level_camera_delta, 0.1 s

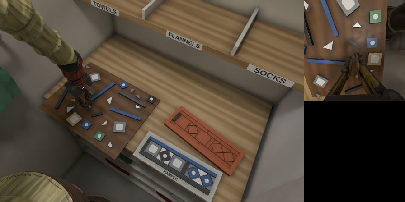R -265 797 510, 0 100 0, -58 0 -82, 10. Base. Camera 845, 3 83 56, 100 -3 0

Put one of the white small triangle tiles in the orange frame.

R535487491500509500498 B500500500
